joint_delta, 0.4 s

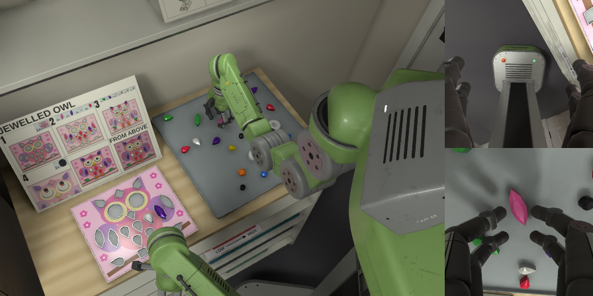R joints 58 12 30 59 136 126 -61, 338 -604 37, 0 1 -100, -75 66 0, 29, tips 18 -22 147, 18 23 147, -18 22 146, -18 -22 147. L joints -32 -33 86 58 124 142 -114, 389 6 136, 0 0 -100, 0 -100 0, 126, tips 18 74 147, 18 -74 147, -18 -74 147, -18 74 147. Torso joints 745. Base. Camera 291 284 1224, 2 -54 -84, -99 -11 5

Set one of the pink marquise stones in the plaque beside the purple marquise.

R498505480497517470520502t500499500i500501500m500501500r500499500 B500500500
